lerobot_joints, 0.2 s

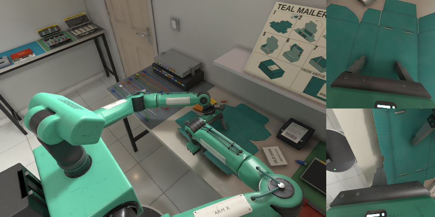R joints 96 24 -102 111 83 -80 -1, 517 -39 57, 15 -2 -99, 99 -2 15, 0. L joints 68 22 -69 71 92 -70 -49, 702 16 16, 0 -58 -82, -100 0 0, 89. Torso joints 593. Base. Camera 116 -423 895, 37 62 -69, 80 -59 -10
{"right_j1.pos": 95.7, "right_j2.pos": 24.3, "right_j3.pos": -102.1, "right_j4.pos": 111.2, "right_j5.pos": 82.6, "right_j6.pos": -79.5, "right_j7.pos": -0.9, "right_grip.pos": 0, "left_j1.pos": 67.8, "left_j2.pos": 21.9, "left_j3.pos": -68.5, "left_j4.pos": 71.2, "left_j5.pos": 92.1, "left_j6.pos": -70.2, "left_j7.pos": -49.0, "left_grip.pos": 81, "t1.pos": 592.5, "forward.pos": 0.0, "left.pos": 0.0, "turn_left.pos": 0.0}

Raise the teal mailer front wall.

{"right_j1.pos": 95.4, "right_j2.pos": 23.6, "right_j3.pos": -99.7, "right_j4.pos": 102.3, "right_j5.pos": 90.4, "right_j6.pos": -81.5, "right_j7.pos": -9.8, "right_grip.pos": 0, "left_j1.pos": 67.3, "left_j2.pos": 21.7, "left_j3.pos": -69.1, "left_j4.pos": 71.0, "left_j5.pos": 91.6, "left_j6.pos": -69.9, "left_j7.pos": -49.2, "left_grip.pos": 82, "t1.pos": 591.7, "forward.pos": -0.1, "left.pos": 0.0, "turn_left.pos": 0.0}
